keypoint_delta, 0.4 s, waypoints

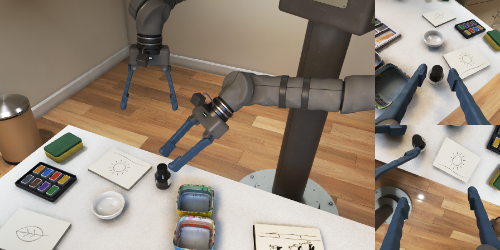R -107 507 765, -6 99 -14, -99 -8 -8, 124. L -46 580 630, -72 62 -33, -42 0 91, 45. Camera 671, 0 60 80, 100 1 0

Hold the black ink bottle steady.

L475523489500499500500499500
